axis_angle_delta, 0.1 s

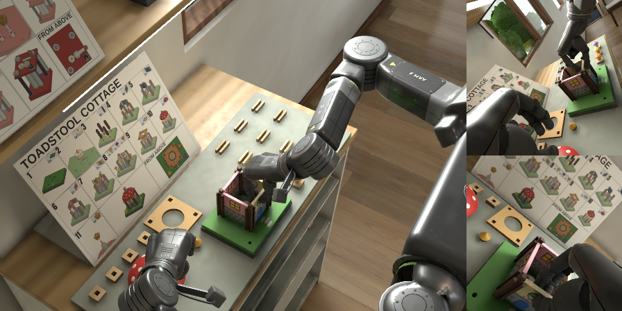R 412 3 973, 3 -1 -100, 100 1 3, 2, tips 15 37 125, 24 55 126, 6 54 126, -10 43 56, -22 42 51. L 430 255 1042, 13 -28 -95, -40 86 -31, 20, tips 15 -29 124, 24 -64 125, 6 -65 125, -10 -41 66, -21 -39 60. Base. Camera 41 686 2014, 35 -55 -76, -84 -54 0

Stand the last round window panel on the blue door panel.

right position: 0.0 0.0 0.0; rotation: -0.82 0.57 0.01 0.1; gripper: 0.4; thumb: 0.0 0.0 0.0; index: -0.1 0.2 0.0; middle: 0.0 0.2 0.0; ring: 0.0 -0.1 0.0; little: 0.0 0.0 0.0
left position: 0.0 0.0 0.0; gripper: 2.0; thumb: 0.0 0.0 0.0; index: 0.0 0.0 0.0; middle: 0.0 0.0 0.0; ring: 0.0 0.0 0.0; little: 0.0 0.0 -0.1
base: 0.0 0.0 0.0
